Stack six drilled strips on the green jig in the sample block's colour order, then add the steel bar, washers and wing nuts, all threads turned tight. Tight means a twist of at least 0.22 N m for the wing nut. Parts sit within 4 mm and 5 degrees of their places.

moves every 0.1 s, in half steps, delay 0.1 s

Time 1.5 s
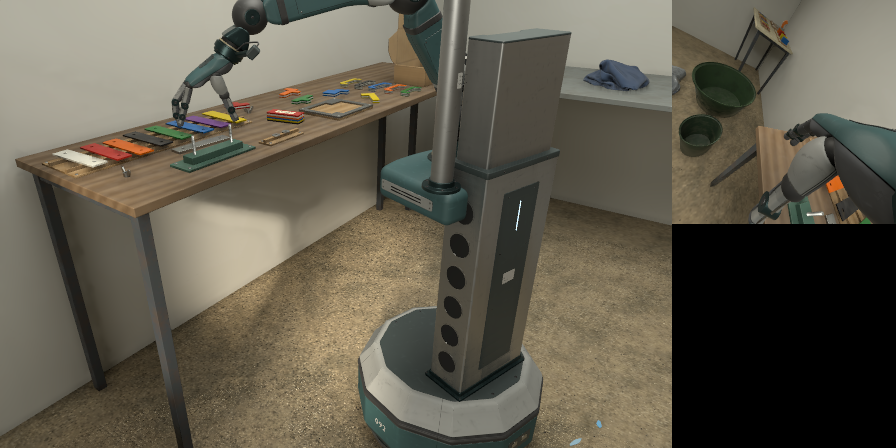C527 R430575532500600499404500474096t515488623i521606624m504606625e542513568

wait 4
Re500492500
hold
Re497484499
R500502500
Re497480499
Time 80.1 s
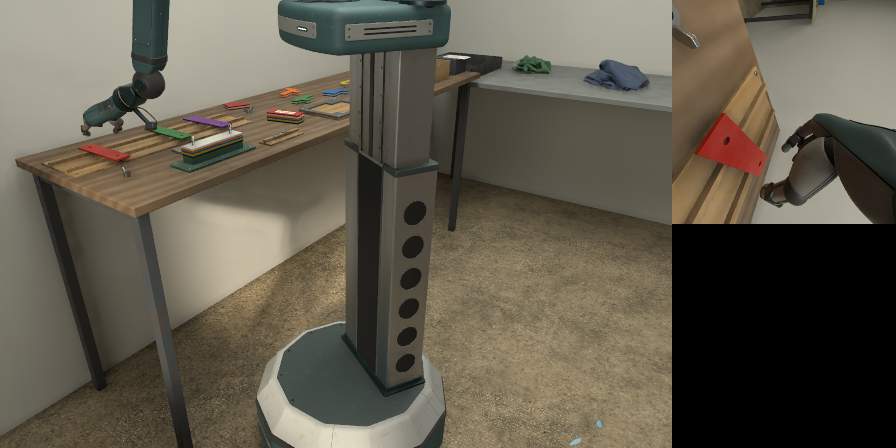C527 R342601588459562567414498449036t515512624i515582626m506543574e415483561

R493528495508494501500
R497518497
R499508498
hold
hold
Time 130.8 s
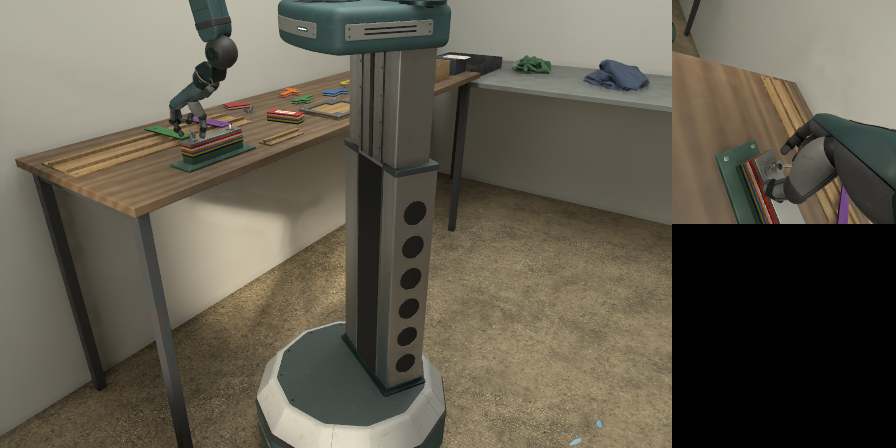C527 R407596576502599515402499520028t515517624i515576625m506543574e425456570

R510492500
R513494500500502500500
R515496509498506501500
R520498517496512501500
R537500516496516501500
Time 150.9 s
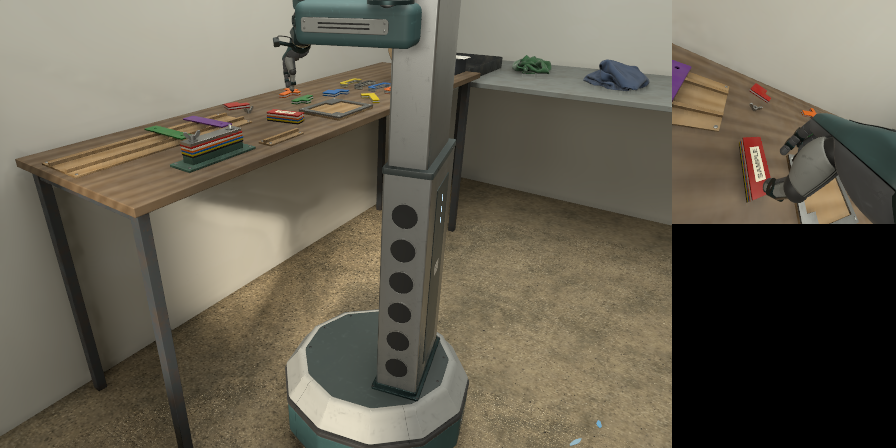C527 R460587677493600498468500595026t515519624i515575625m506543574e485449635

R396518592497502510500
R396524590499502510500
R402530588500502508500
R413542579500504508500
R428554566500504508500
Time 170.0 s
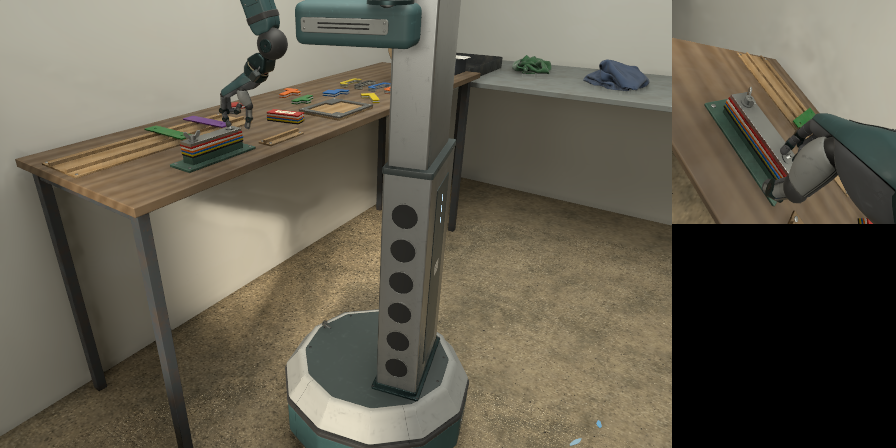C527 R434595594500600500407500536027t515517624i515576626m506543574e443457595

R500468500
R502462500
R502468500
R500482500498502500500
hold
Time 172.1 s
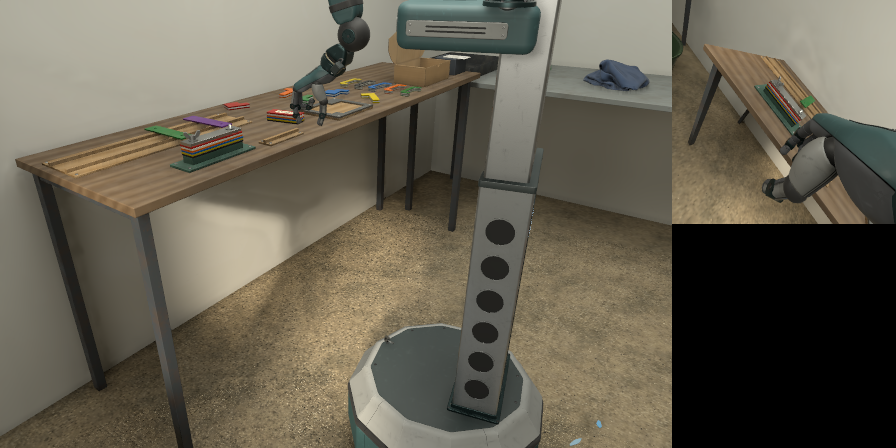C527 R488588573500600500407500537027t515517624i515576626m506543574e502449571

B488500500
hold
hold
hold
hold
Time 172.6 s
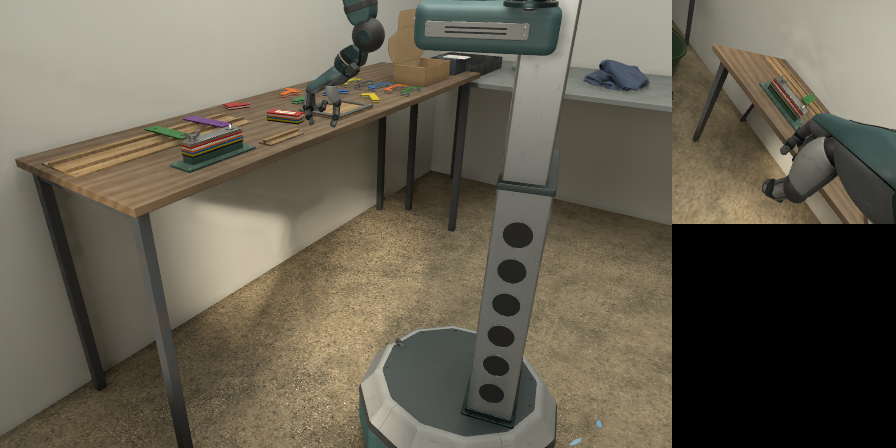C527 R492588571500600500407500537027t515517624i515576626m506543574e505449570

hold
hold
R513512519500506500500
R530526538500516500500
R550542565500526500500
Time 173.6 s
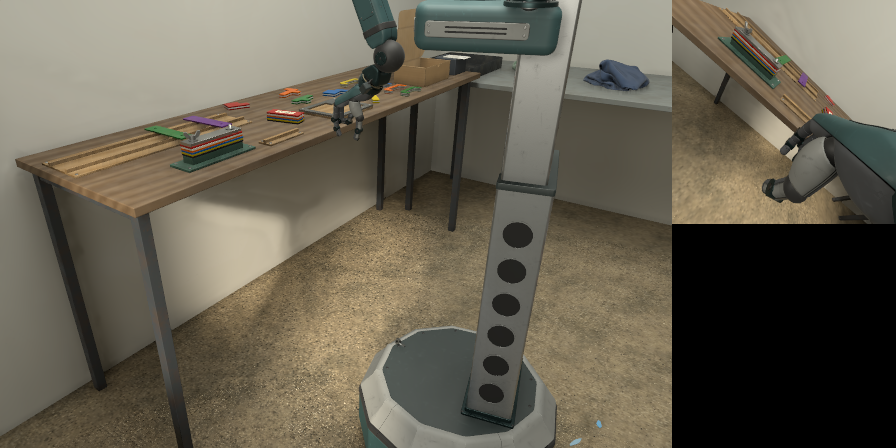C527 R514605592499600499427500568027t515517624i515576626m506543574e513474601

R623550457498534504500
R616542435496532506500
R606536430496530506500
R592530436498530506500
R569522450498526504500
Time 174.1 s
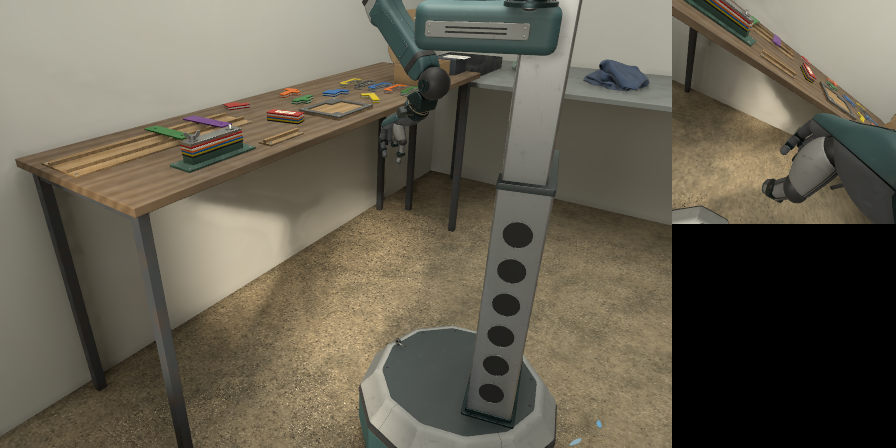C527 R541616580494600496448500585027t515517624i515576626m506543574e524502611

R546514467498518502500
R521508485
R506504494500502500500
hold
hold
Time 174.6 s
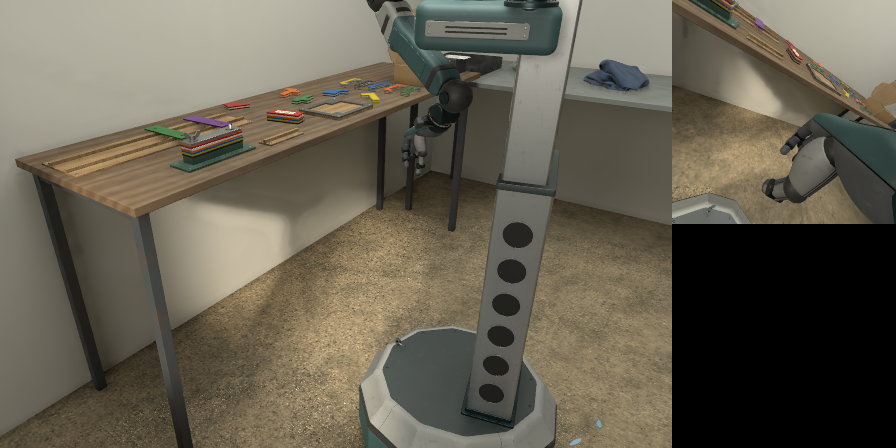C527 R551619572491600496460500592027t515517624i515576626m506543574e533518613

hold
R500504502
R500512502e502510502
R500522500e500522502
R500530500e500532502
R500538500e500538500
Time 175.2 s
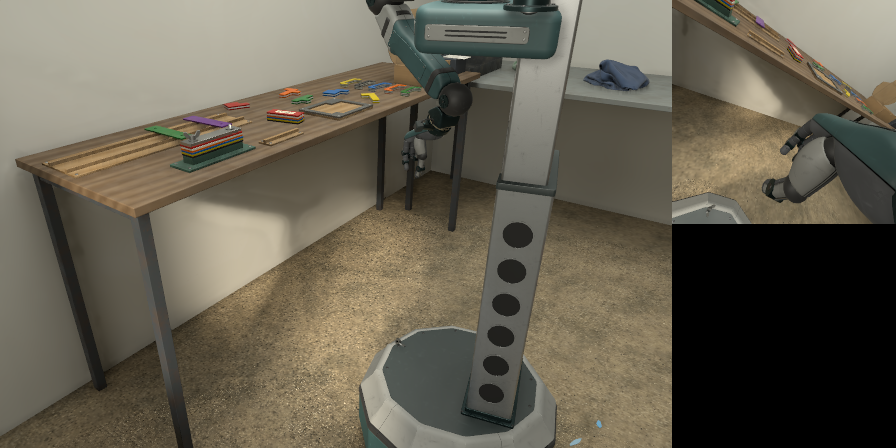C527 R551623572491600496460500592027t515517624i515576626m506543574e533522613

R500546500e502544500
R500554500e502550498
R500550500e502548500
R500544500e502544500
R500538500e500540502
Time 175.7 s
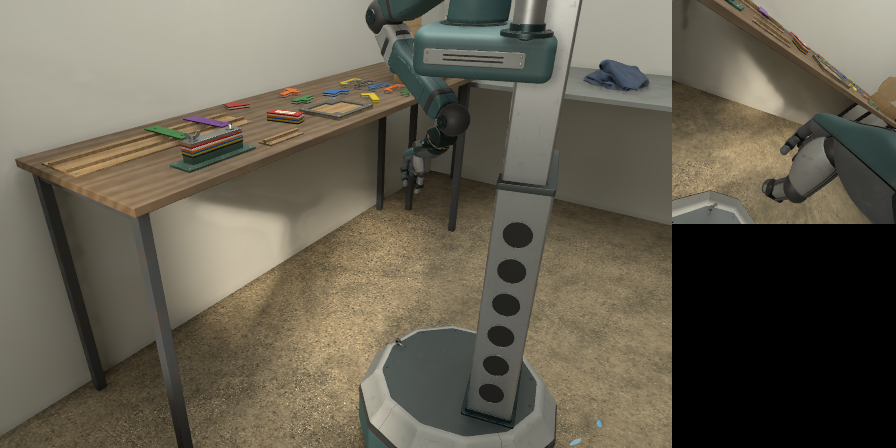C527 R551635572491600496460500592027t515517624i515576626m506543574e533534612

R500544500e502544500
R500542500e502542500
R500540500e502540500
R502536500e500538502
R502542500e500542502
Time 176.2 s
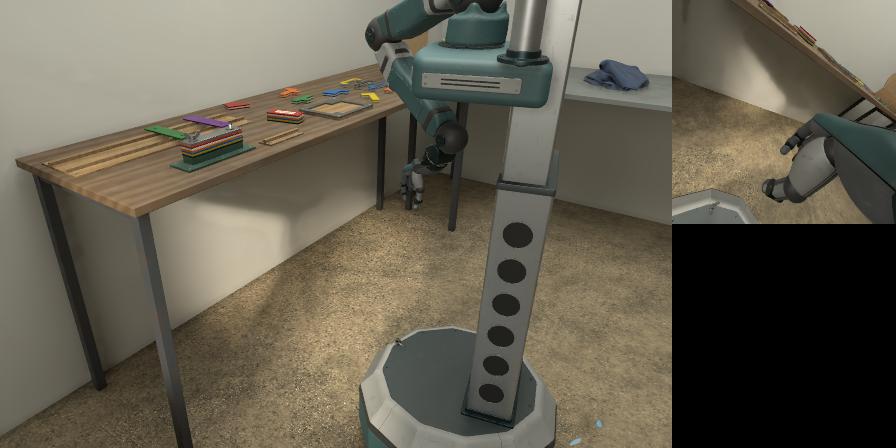C527 R551646572491600496460500592027t515517624i515576626m506543574e533545612

R500544500e500544500
R500544500e500542500
R500540500e500540500
R500538500e500540500
R500542500e500542500
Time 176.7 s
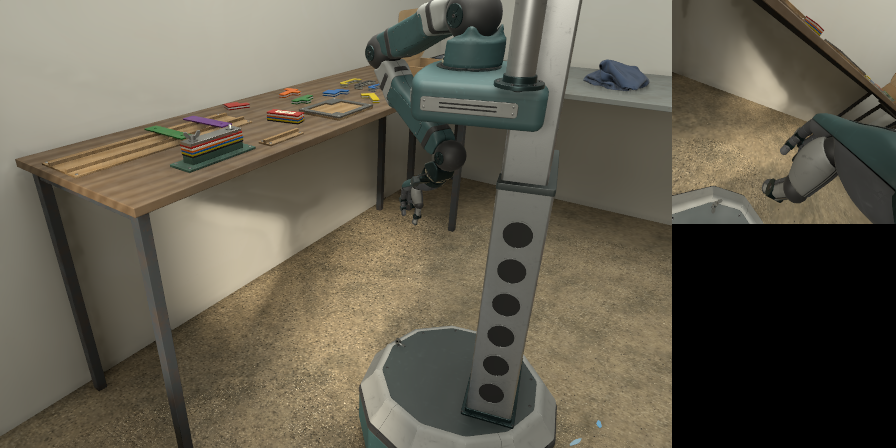C527 R551656572491600496460500592027t515517624i515576626m506543574e533554612

R500542500e500542500
R500542500e500542500
R500542500e500542500
R500542500e502542500
R500538500e502538502
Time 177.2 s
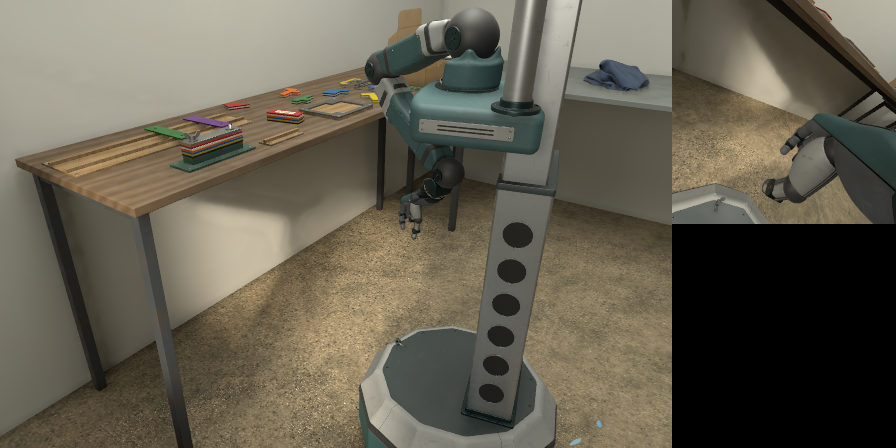C527 R551668572491600496460500592027t515517624i515576626m506543574e533567612

R500538500e502538502
R500540500e502540502
R500540500e500540502
R500540500e500542502
R500540500e500542502
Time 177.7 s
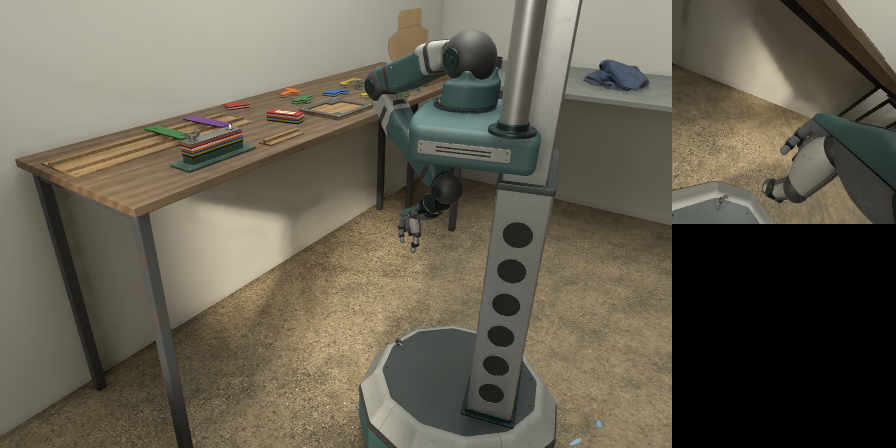C527 R551679572491600496460500592027t515517624i515576626m506543574e533577612

R500538500e500540502
R500530500e500532502
R500520500e500522502
R500510500
hold
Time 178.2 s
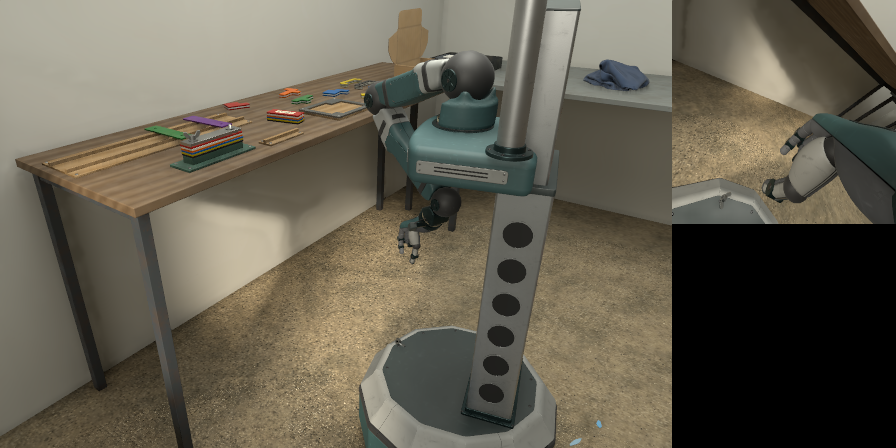C527 R551686572491600496460500592027t515517624i515576626m506543574e533584613

hold
hold
hold
R500504500
R500510500e502508502
R500518500e502518502
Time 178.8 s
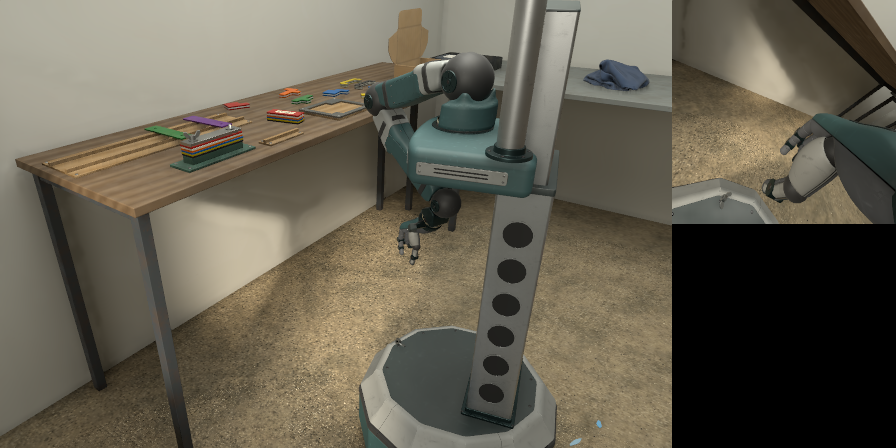C527 R551687572491600496460500592027t515517624i515576626m506543574e533585613

R500526500e502528502
R500534500e502536502
R500544500e502542500
R500552500e502546498
R500548500e502544498
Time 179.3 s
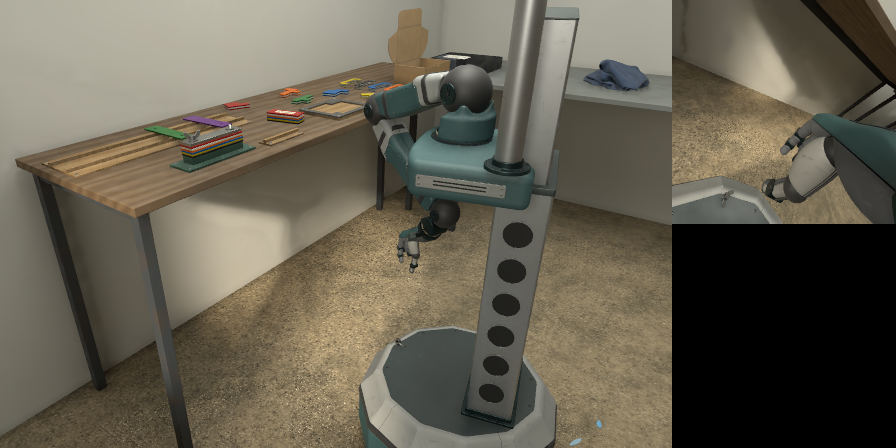C527 R551696572491600496460500592027t515517624i515576626m506543574e533595612

R500540500e502540500
R500536500e500536502
R500538500e502538502
R500538500e502538502
R500540500e502540500
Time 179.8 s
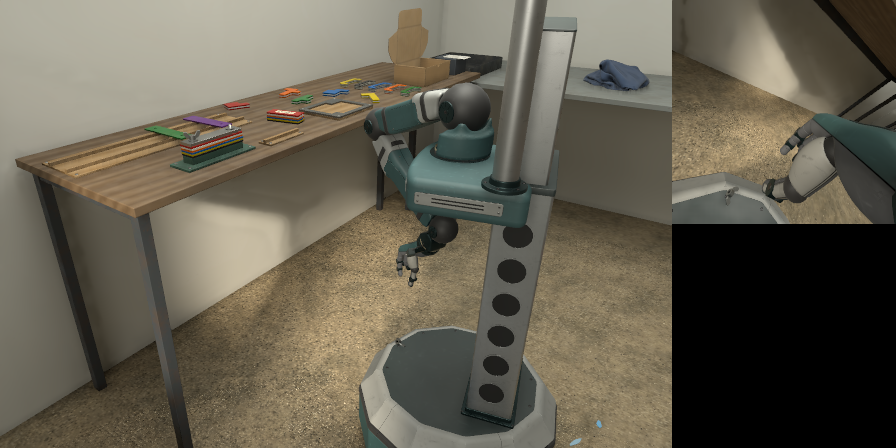C527 R551707572491600496460500592027t515517624i515576626m506543574e533606612

R500536500e502538502
R500540500e500540502
R500544500e502544500
R500544500e502542500
R500536500e502536502
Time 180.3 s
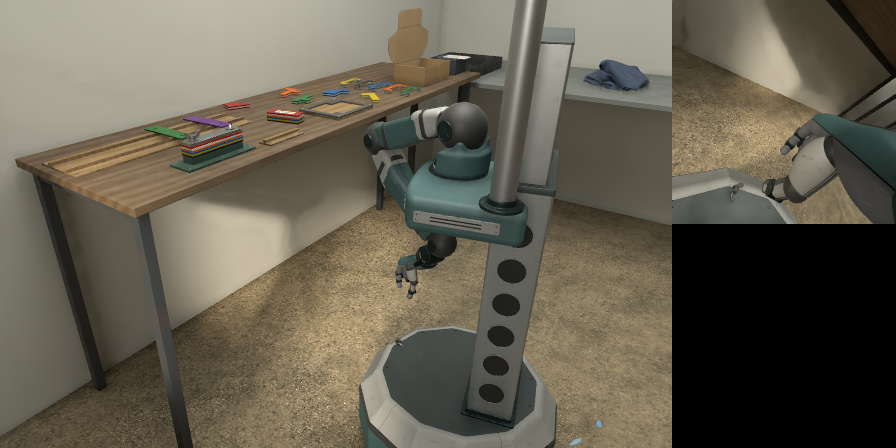C527 R551717572491600496460500592027t515517624i515576626m506543574e533614612

R500536500e500536502
R500540500e502540500
R500538500e502538500
R500536500e502536502
R500536500e500538502
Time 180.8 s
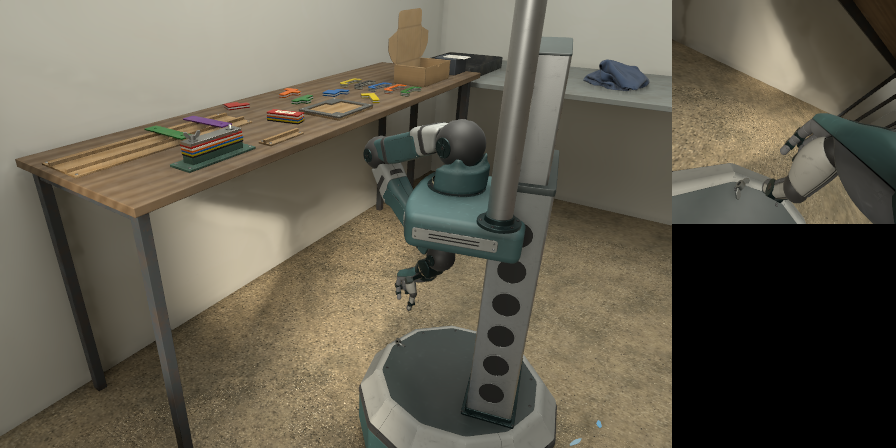C527 R551728572491600496460500592027t515517624i515576626m506543574e533626612

R500544500e502544500
R500542500e502542500
R500540500e502540500
R500538500e502540502
R500542500e500542502
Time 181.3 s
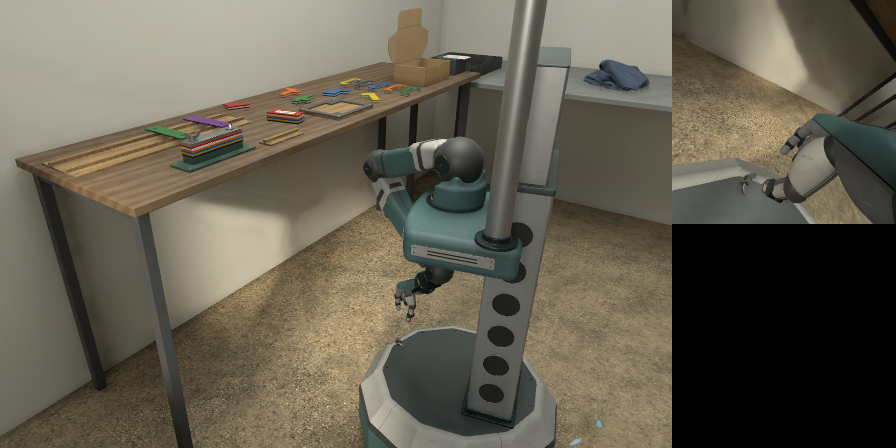C527 R551739572491600496460500592027t515517624i515576626m506543574e533637612

R500544500e502544502
R500544500e502544500
R500540500e502540500
R500538500e502538500
R500534500e500534502
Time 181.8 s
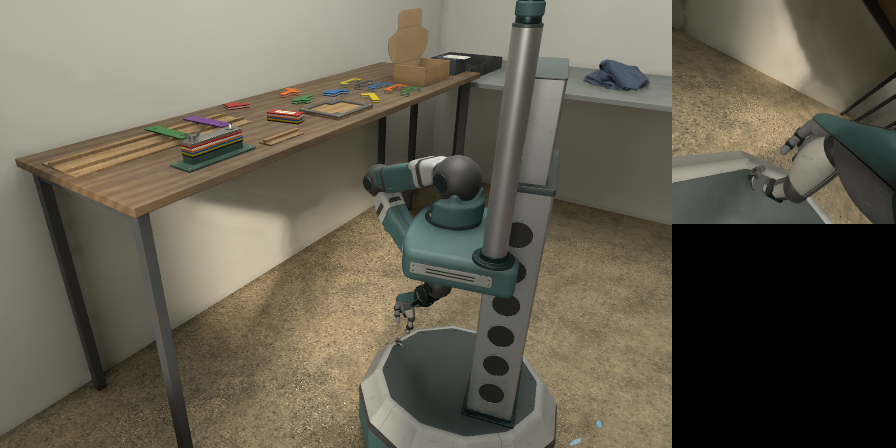C527 R551749572491600496460500592027t515517624i515576626m506543574e533648612

R500526500e500530504
R500516500e500520504
hold
hold
hold
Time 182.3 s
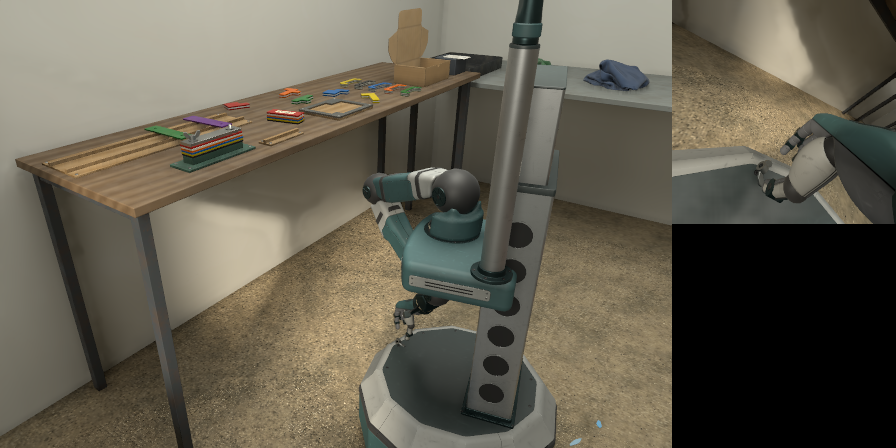C527 R551754572491600496460500592027t515517624i515576626m506543574e533652613

hold
hold
R500506500
R500518500e502518500
R500530500e500530502
R500532500e500534502
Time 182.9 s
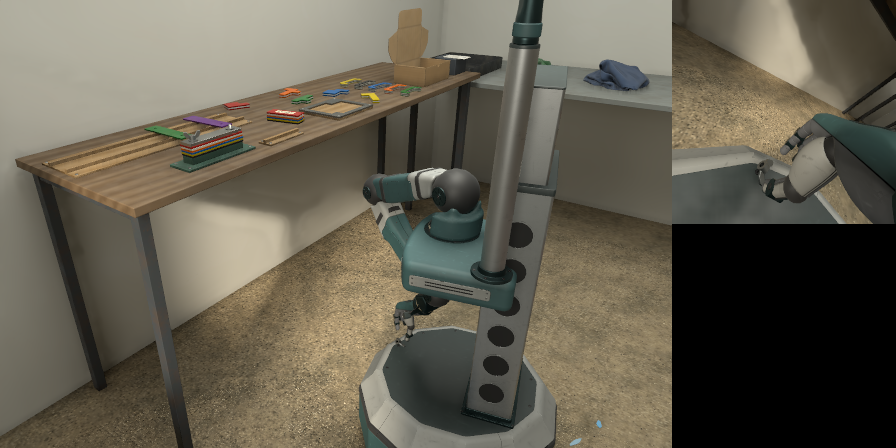C527 R551757572491600496460500592027t515517624i515576626m506543574e533656613

R500522500e500522502
hold
hold
hold
hold
R496502500500500502500t500505500i500495500
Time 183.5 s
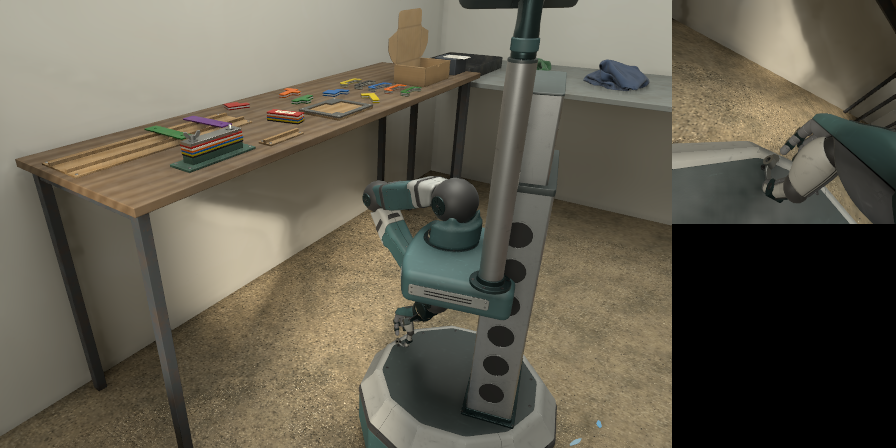C527 R551761572491600496460500592027t515517624i515576626m506543574e533659613

R490502497498500504500t500507499i500493499m500500499
R484502495496500506500t500504500i500496500m500501500
R480504495496500508500t500509498i501491498m500500499
R486506497498498506500t500498500i500501500m500500501
R492508498t500499500
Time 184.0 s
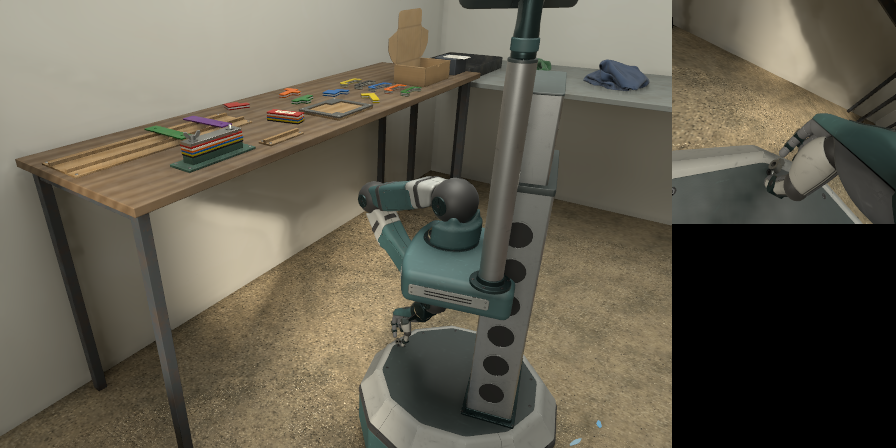C527 R548761571486599494460500592016t515525623i516568625m506543573e528658609

R498506500500500502500t500496501
hold
R500500500
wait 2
Rt500506500i500495500
Rt500512500i500489500
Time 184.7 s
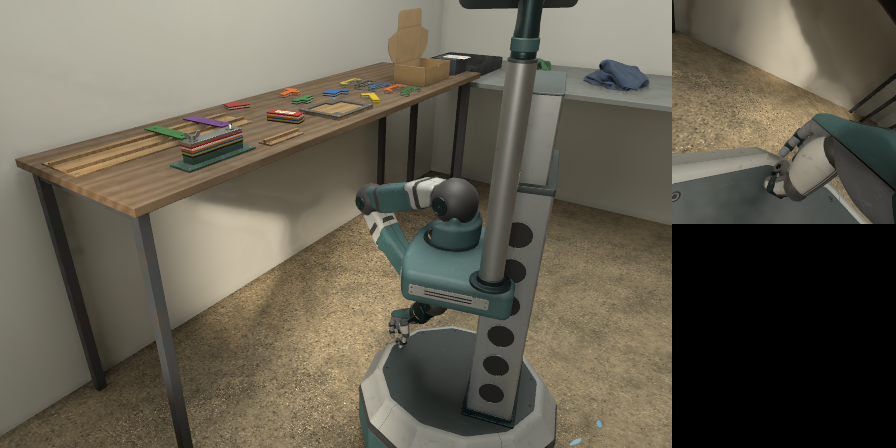C527 R547762571486599494460500591021t515522624i515572625m506543574e527659609

Rt500512500
Rt500505500i500494500
Rt500503499i500497499m500500498
Rt500502499i500497499m500500497
Rt500503499
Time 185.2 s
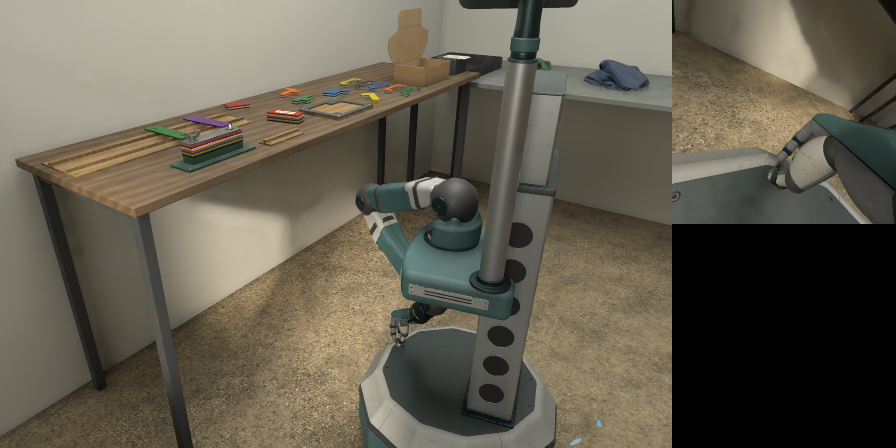C527 R547762571486599494460500591005t515532624i515561625m506543574e527659609

Rm500500497
Rm500500497
Rm500500497
hold
hold
R500496500
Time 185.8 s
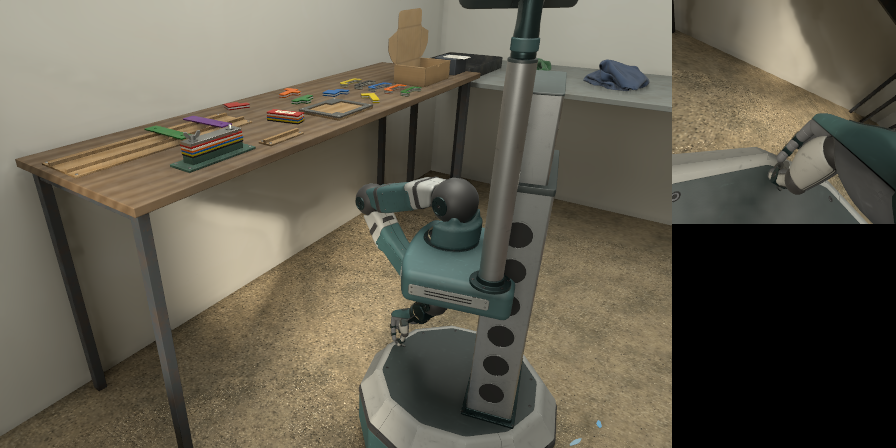C527 R547762571486599494460500591004t515533624i516561625m507544569e527659609

R500494500
R500490500i500498500
R500490500
R500490500i500499500
R500490500t500498501i500501501m500500506
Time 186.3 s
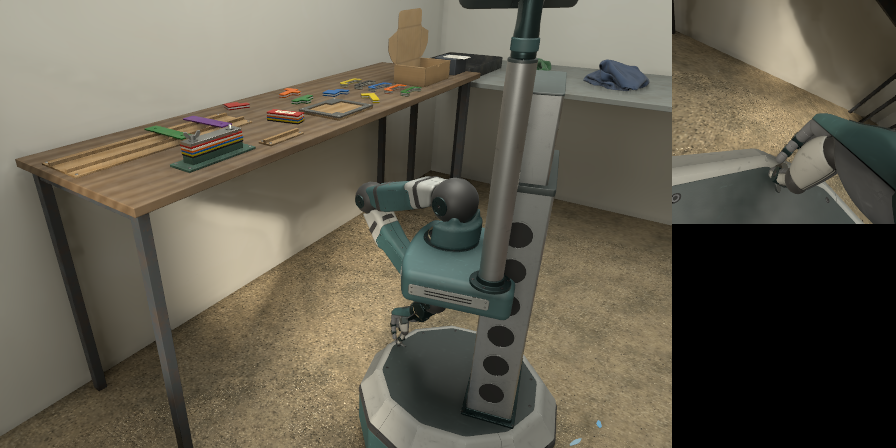C527 R547760571486599494460500591002t515535623i516559625m507543569e527658609

Rt500501500i500499500m500500504
Rt500499500i500501500m500500505
Rt500503500i500497499m500501500
Rt500499500i500499500m500500501
Rt500502500i500497500m500500499
Rm500500497
Rm500500497
Rt500499500i500501500
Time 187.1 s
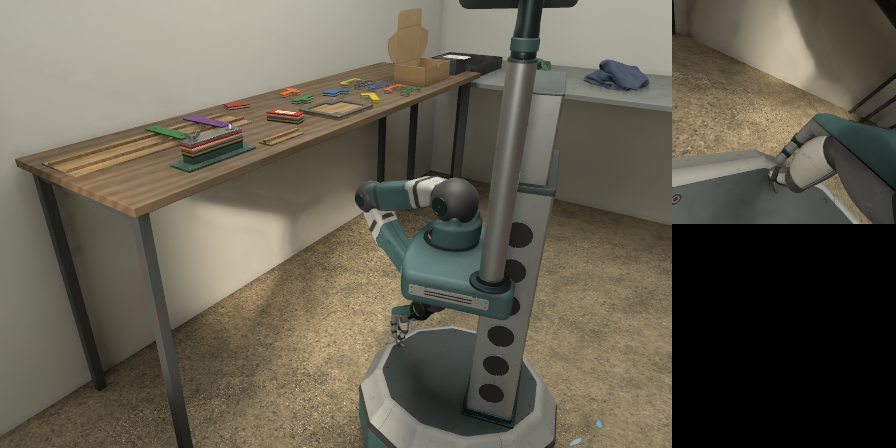C527 R547759571486599494460500591000t516536624i516556625m507544572e527657609

Rt500494500i500507500m500500501
Rt499488501i499513501m500500502
Rt500487501i499514501
Rm499500502
Rm499500502
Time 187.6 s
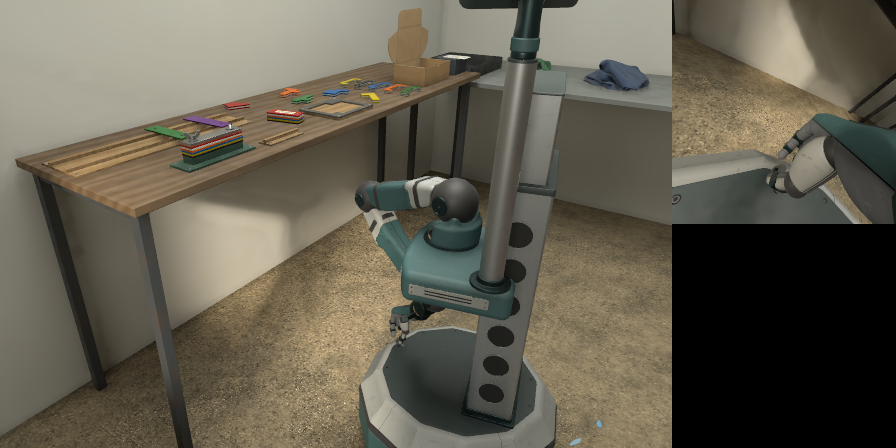C527 R547759571486599494460500591018t515524624i515570626m507544573e527657609

hold
Rm500500501
R500500498500498500500t500495500i500505500
R502500494502492496500
R503504490504486492500
R505510486505480490500
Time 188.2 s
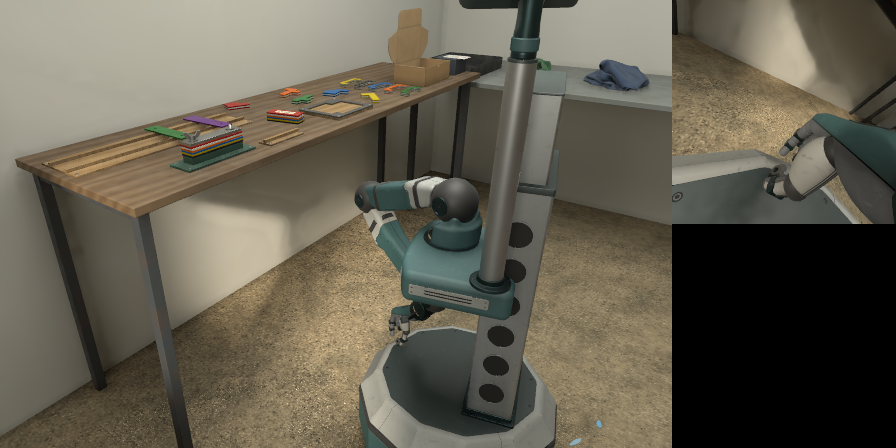C527 R547759571487599494457500590025t515519625i515575626m506544574e526657609

R507512486505482490500
R508510495504490492500
R508506502502496494500
R510502505504496492500
R512500505506494492500
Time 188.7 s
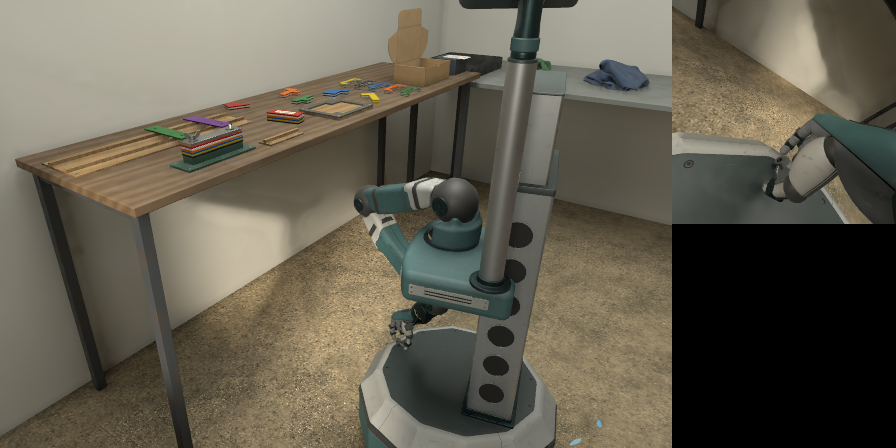C527 R550762569495600497447500585027t515518625i515576626m506544574e527660608

R512500505507490490500
R512500503507488488500
R510500503507488490500
R506498502506490492500
R502494502
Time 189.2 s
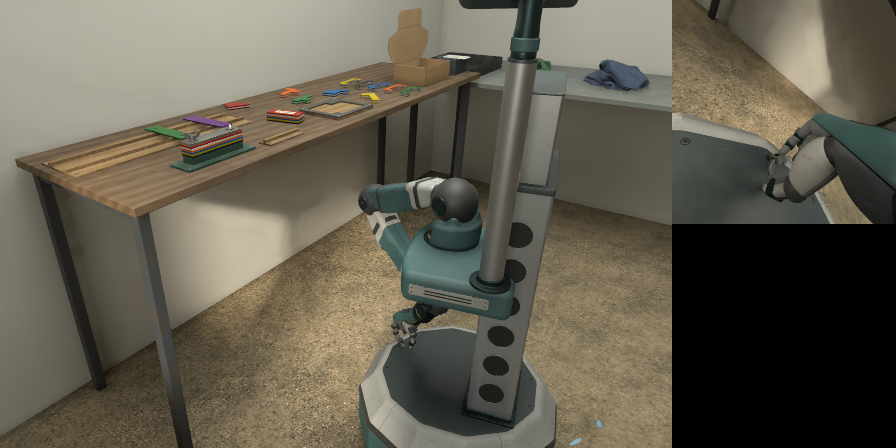C527 R553762570504600503439500579028t515518625i515576626m506544574e530660610

R498490502502492496500t500504499i500497499
R492488502506482494500t500508499i500492499m500500499
R488490499513470491500t500503500i500497500m501500500
R490496499515464489500t500506499i500494499m500500499
R490500497517462487500t500498500i500502500m500500501
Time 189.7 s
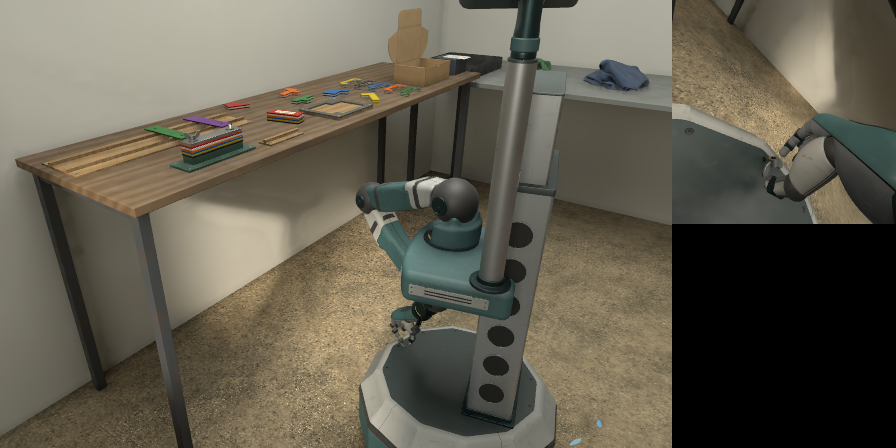C527 R551759571509599511426499568020t515523624i515571625m507543574e525658607

R490502497519460487500
R490502497521460487500
R490502497519462489500t500498501
R492502496517468491500
R496500498512478493500
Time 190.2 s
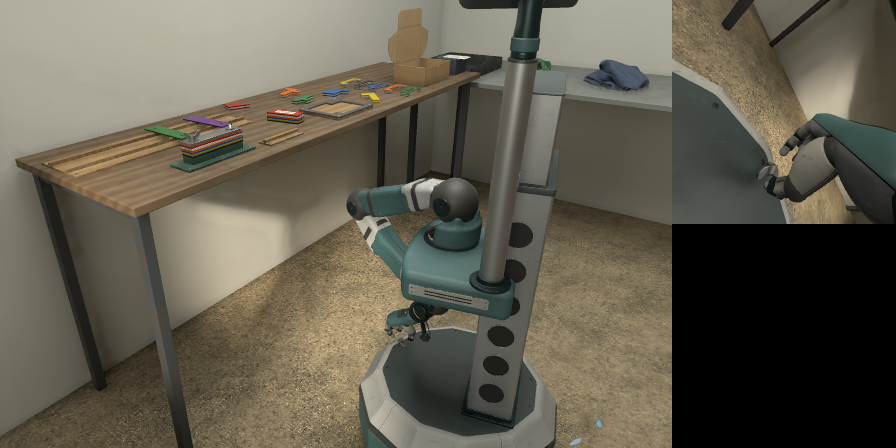C527 R549759571512595530409499541022t515521624i515573625m506543575e520660602

R498500498506486496500
R498500500502494498500
hold
hold
hold
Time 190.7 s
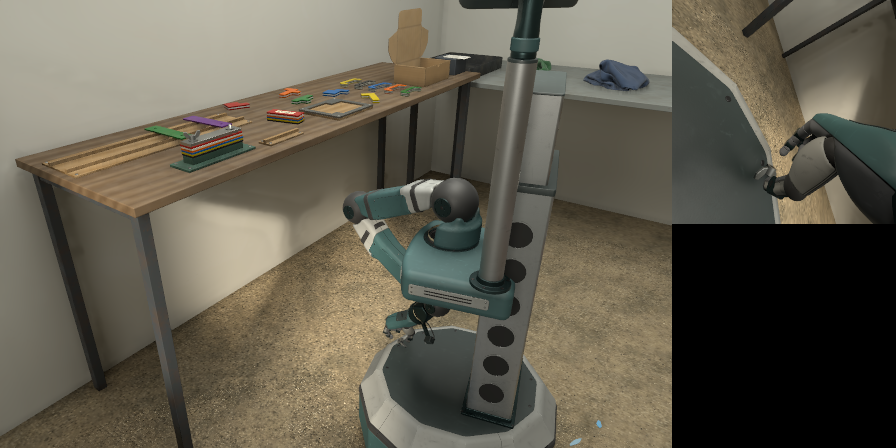C527 R549759571512592537405500530023t515520625i515573625m506543575e518661599

R502500500496508502500t500497500i500503500
R504500500492516505500
R506500502485528509500
R508500502481536511500
R508498504479540513500
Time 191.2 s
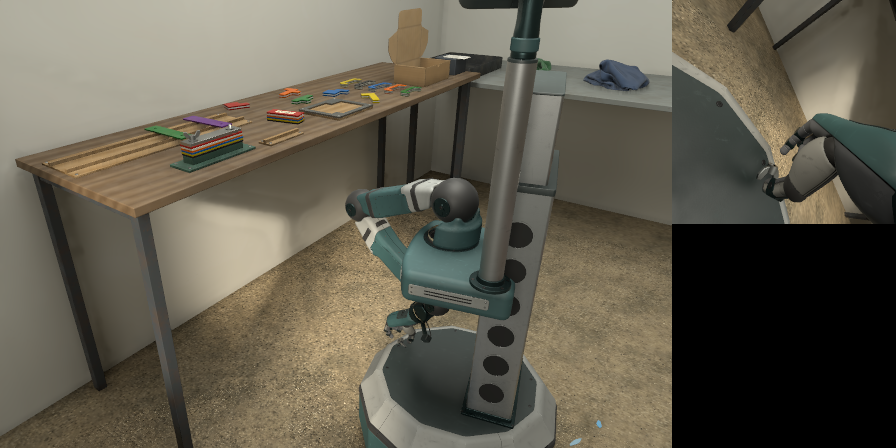C527 R550760571512596525412499547027t515518625i515576625m506543575e521660603

R508500502479542513500
R510504503481540513500
R512508503485536509500
R512508503492524505500
R510508503496514502500
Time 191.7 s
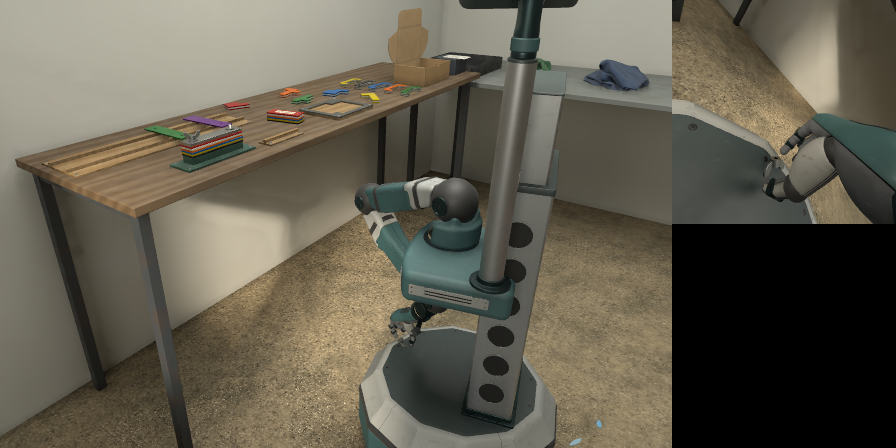C527 R552761571508599508431500573027t515518625i515576625m506543575e528659609

R512506503500510500500
R514502505500512500500
R514500505500512500500
R514500505500512500500
R514500503500510500500
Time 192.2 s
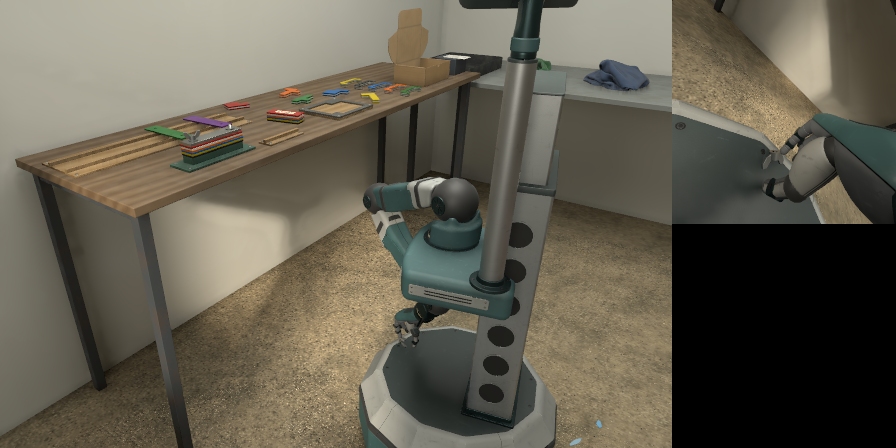C527 R555762572508599506439500580027t515518625i515576625m506543575e535660613

R510498503500508500500
R504494502
R498490502502496498500t500502500
R494488502506484494500t500506499i500496500m500500499
R492490502513470491500t500503500i500497500m500500499
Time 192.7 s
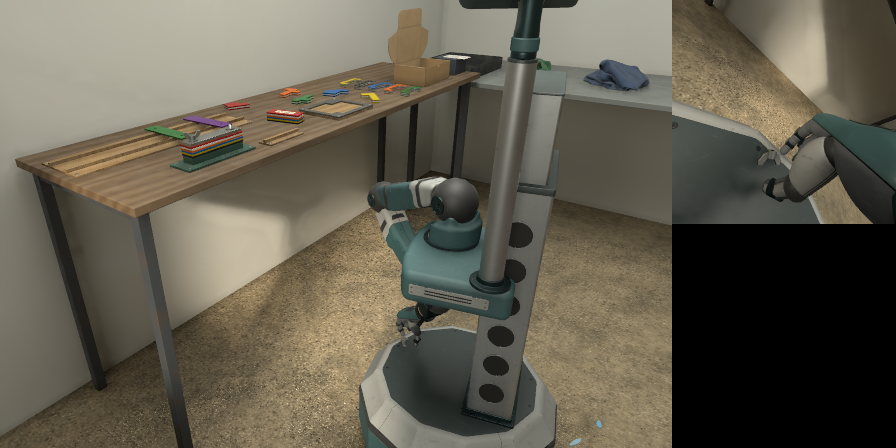C527 R556760572509599507440500580026t515518625i515576625m506543575e537660614

R490496499517462487500t500505499i500496499
R490500497519460485500t500499500i500501500m500500501
R492502498519458485500i499500500m500500501
R492502498521458485500
R492502496521460485500
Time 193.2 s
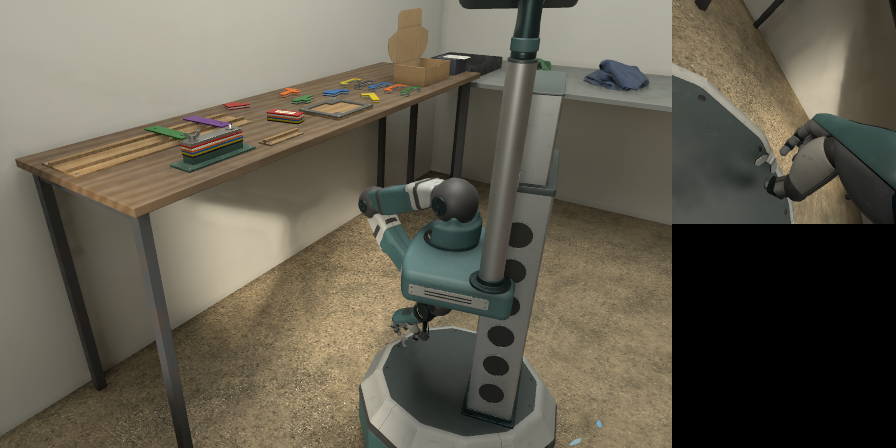C527 R554759573516594530414498551022t515521624i515573625m506543574e528663608

R492502496519464487500
R494502498515474491500
R496502500510482495500
hold
hold
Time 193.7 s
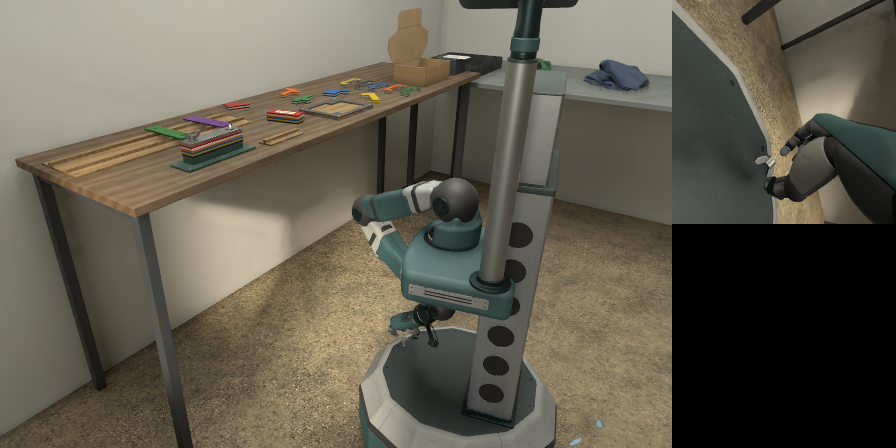C527 R553760573515589544405500532023t515521624i515573625m506543574e524666603

R500500500500500500500
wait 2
R500504494510490501500t500504500i500496500
R498510492518482503500
R498510494514488503500t500504500i500496500
R500510498t500504500i500496500
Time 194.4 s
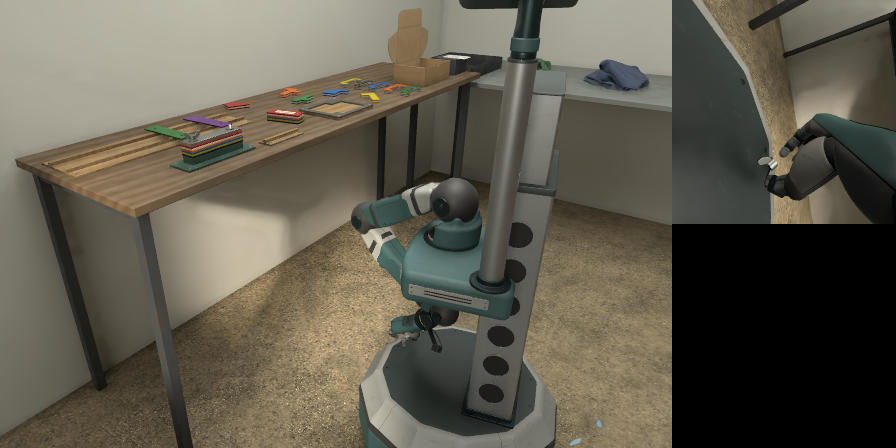C527 R552761572510585552403497524018t515524624i515570625m506543574e524670600

R500508500t500501500i500499500
R500506498t500505499i501495499m500500498
R500504498500498500500t500501500i500498500m500500499
Rt501505499i501494499m500500498
Rt500499500i500501500m500500501
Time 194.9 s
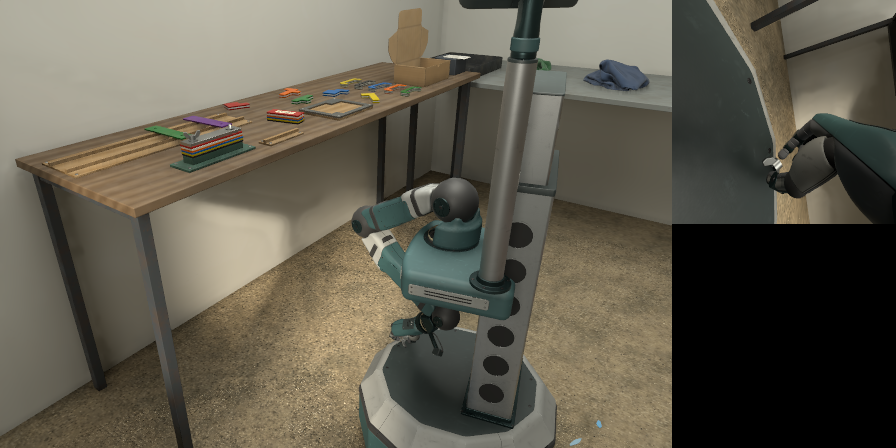C527 R552762572509585553403496523010t515529624i516565625m506543573e524673598

Rt500505499i500495499m500500499
Rt500499500i500501500m500500501
Rt500505499i500495499m500500499
Rt501508498i501492498m500500497
Rt501509498i501490498
Rt499495502i499505502m500500502
R502502502500502500500t499491502i499509502m500500502
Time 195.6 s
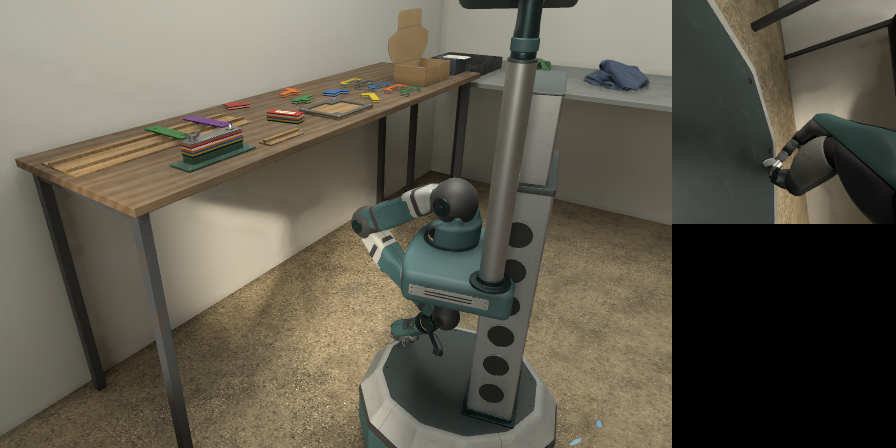C527 R552762572509585553403496523001t516535622i516558623m507543570e524673598

Rt499490502i499510502
Rt500496501i500504501m500500502
R500500502i499500500
Rt500507500i500494500
Ri500493500
